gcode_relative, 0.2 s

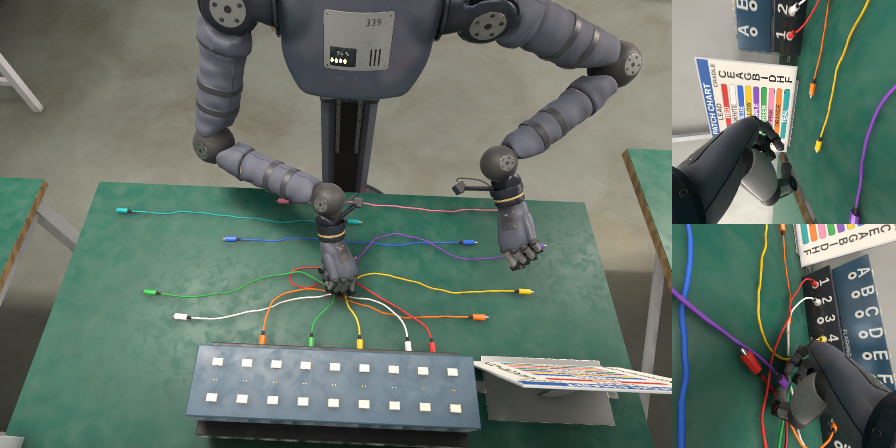R 428 -39 806, 27 -36 -89, 75 66 -4, 9, tips 18 30 106, 17 65 108, 7 43 74, -10 40 66, -22 39 60. L 386 389 908, 20 67 -72, -96 28 0, 9, tips 18 -30 106, 17 -65 108, 7 -43 74, -10 -41 66, -21 -39 60. Base. Camera 791 -37 1760, -49 1 -87, -2 100 2

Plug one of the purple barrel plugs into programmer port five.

T1 G91 G1 X0.2 Y-0.1 Z-4.3 A0.0 B0.0 C0.0 S9.8
